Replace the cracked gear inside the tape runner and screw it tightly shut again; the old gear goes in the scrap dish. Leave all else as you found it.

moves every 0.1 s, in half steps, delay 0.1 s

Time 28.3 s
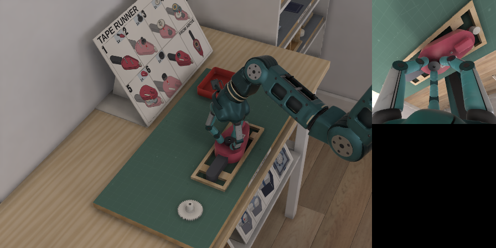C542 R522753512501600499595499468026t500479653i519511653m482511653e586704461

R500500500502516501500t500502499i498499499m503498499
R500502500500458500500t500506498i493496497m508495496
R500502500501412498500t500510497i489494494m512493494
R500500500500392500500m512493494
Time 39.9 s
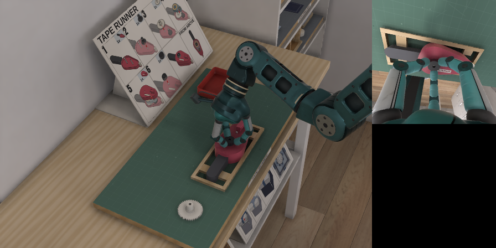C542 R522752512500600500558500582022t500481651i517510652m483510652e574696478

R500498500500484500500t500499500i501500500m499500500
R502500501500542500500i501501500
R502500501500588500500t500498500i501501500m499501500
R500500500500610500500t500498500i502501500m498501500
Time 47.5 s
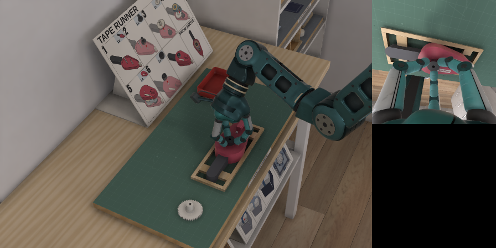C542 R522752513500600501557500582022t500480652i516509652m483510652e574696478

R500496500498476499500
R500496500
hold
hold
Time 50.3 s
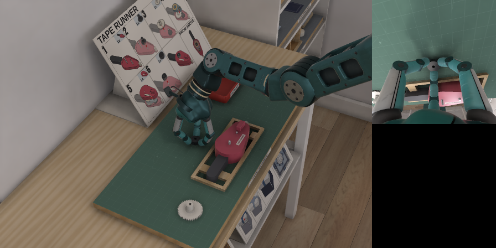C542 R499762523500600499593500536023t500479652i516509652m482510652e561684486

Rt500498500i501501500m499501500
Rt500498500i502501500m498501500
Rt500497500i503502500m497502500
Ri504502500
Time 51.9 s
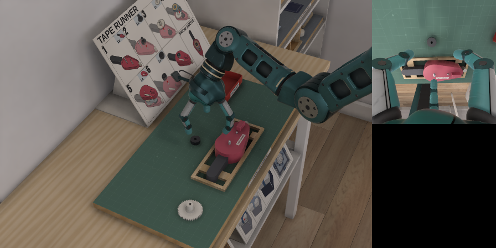C542 R509744520500600500585500552095t500444652i548528653m452528653e570692481

R552516480500484500500
R533520488500488500500
R515520494498494499500
R505514497500496497500
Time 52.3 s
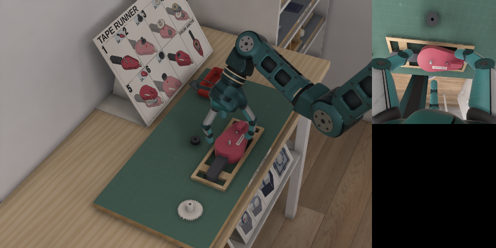C542 R521747515499600500578501562097t500443652i549528652m451528652e577698476

hold
R500500500500500500500
hold
hold
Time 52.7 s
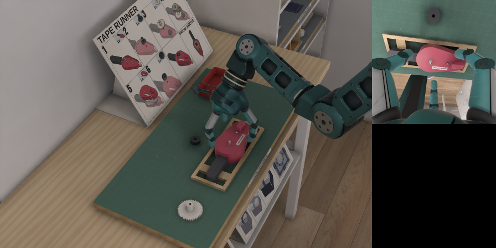C542 R522748515500600500578500563097t500443652i549528652m451528652e577698476

R500506500
R500516500
R500528500
R500536500t500502500i499499500m501499500
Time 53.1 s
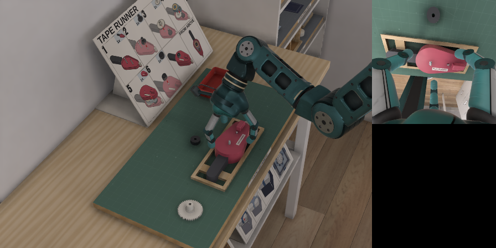C542 R522751515500600500578500563097t500443652i549528652m451528652e578698476

R500534500t500508500i494497500m506497500
R500526500t500513500i490494500m510494500
R500514500i490494500m510494500
R500506500t500502500i497498500m504498500
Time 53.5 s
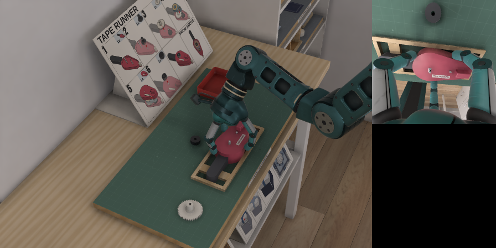C542 R522757515500600500578500563083t500451652i543525653m455526653e578698475

Rt500504500i494497499m509495499
Rt500507499i490495498m512493498
hold
R500502500500498500500
R500500497500494500500
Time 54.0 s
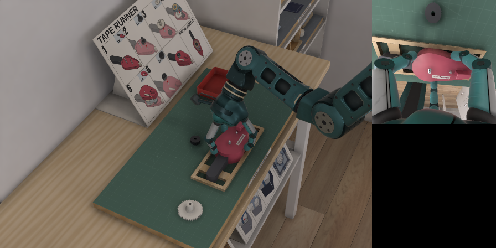C542 R522757515500600500578500563082t500452652i542524652m456525652e578698476

R500494497500494500500
R498486499500496500500
R500472500500498500500
R500462500
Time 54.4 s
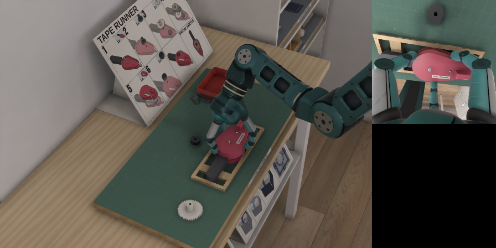C542 R521754515500600500575500566082t500452652i542524652m456525652e577697476

R500464500
R500470500
R500482500
hold
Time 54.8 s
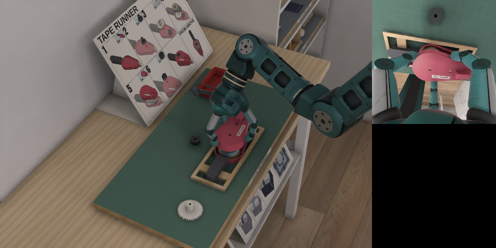C542 R521748515500600500575500566082t500452652i542524652m456525652e577697476

hold
R505494507500502500500i492496499m511492499
R514488518500504500500i492496499m511492499
R529488538500508500500i492496499m511492499
R542490556500512500500i492496499m511492498
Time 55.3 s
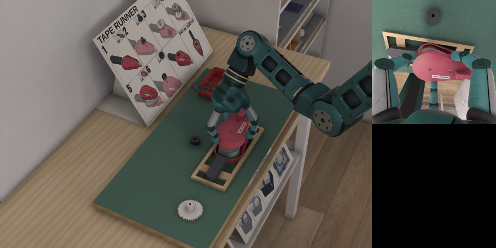C542 R523746517500600500577500564082t500452652i542524652m456526652e578697478

R553494575498516499500i492496499m511492498
R563498585498518499500i492496499m511492498
R566500588500518500500i491496499m511492499
R564502587501518498500i491496499m511492499
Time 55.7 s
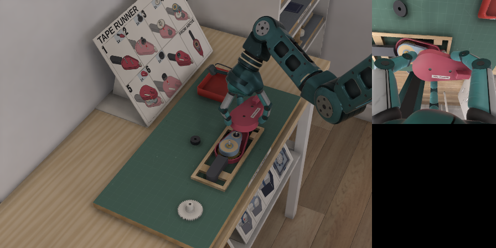C542 R534745531500600499583501556082t500452652i542524652m456525652e580694485

R558510579501516498500i491496499m511491499
R549520570501514498500i491496499m511491498
R537530550501512498500i491496499m511491498
R524538531501510498500i491496499m511491498
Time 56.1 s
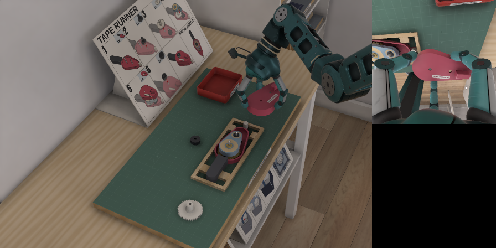C542 R547748550500600499590500544082t500452652i542524652m456525652e585688497

R512546514502506501500i492496499m511491498
R502548504502504501500i492496499m511491498
R500538500i492497499m511491498
R500524500t500505499i494497499m508493499
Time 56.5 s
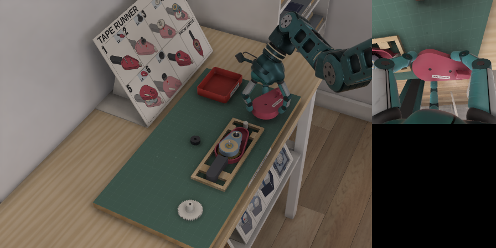C542 R550757553500600499591501540082t500452652i542524652m456525652e585686499

Rt500502500i498499500m503498500
R500502500t500499500i501500500m499500500
Rt500499500i501501500
Rt500498500i502501500m499501500
Rt500497500i502501500m498501500
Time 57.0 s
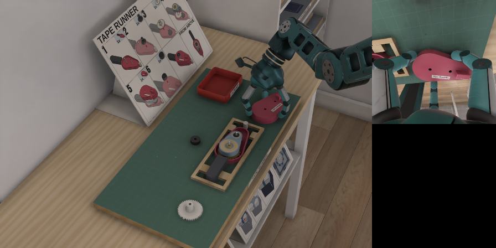C542 R550760553500600499592500540086t500449652i544525652m454527652e585685500

Rt500494500i505503500m495503500
Rt500494500i506503500
Rm498501500
hold
R500494500
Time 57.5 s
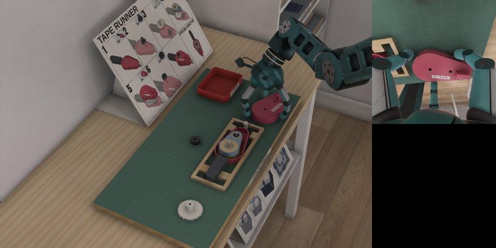C542 R550760553500600499592500540097t500443652i549528652m450529652e585686500

R500482500t500501500i499499500
R497466498500498500500t500507500i494497500m505497500
R495448493500496500500t500512500i489494500m510494500
R488444483500494500500t500512500i489494500m511494500
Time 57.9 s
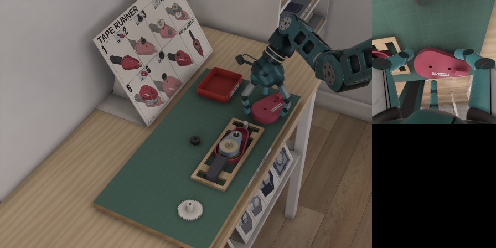C542 R549755553500600500591500541090t500447652i546527652m453527652e585687498

R480452471500492500500t500501500i498499500m502499500
R466464456498492499500t500504499i494497499m506497499
R454476438498492499500t500503500i498499500m502499500
R446486424500490500500t500502500
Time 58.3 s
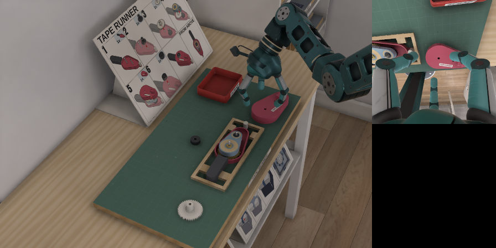C542 R544745545500600500589500546072t500455652i538522652m461523652e583691491

R439494416500488500500t500505500i494496500m507496500
R437500415500488500500t500501500i499499500m502499500
R437504415500488500500t500505499i494497499m506497499
R444508422499490502500t500498500i502501500m498501500
